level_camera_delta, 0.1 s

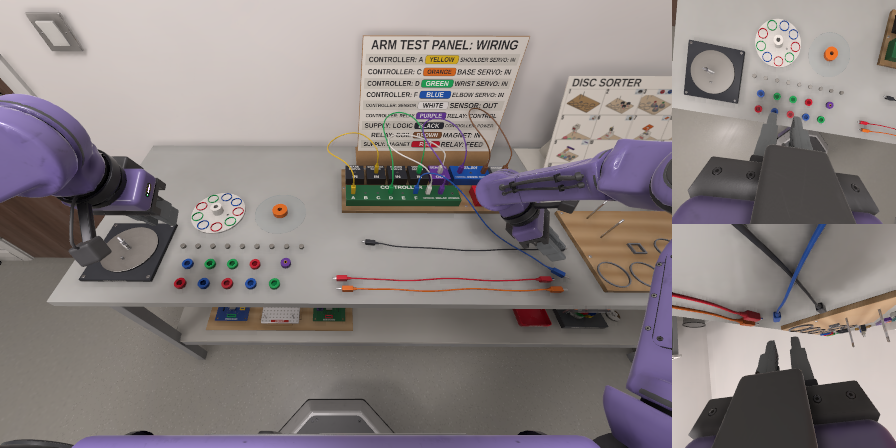R 499 529 341, 74 57 -36, 45 -1 89, 21. L -291 352 296, 0 93 37, 100 0 0, 21. Head 0 52. Camera 596, 0 78 62, 100 0 0

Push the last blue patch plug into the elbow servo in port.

R503514500500498500500 L500500500
